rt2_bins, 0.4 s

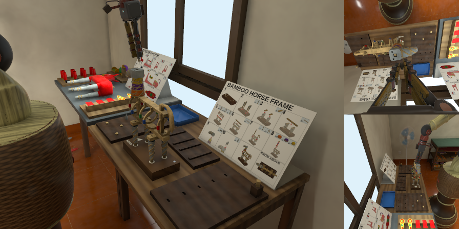R 503 76 1135, 15 -4 -99, 5 100 -3, 12. Base. Camera 109 -818 1320, 48 77 -42, 86 -52 2

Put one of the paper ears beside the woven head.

0 125 107 121 127 127 141 235 128 128 128
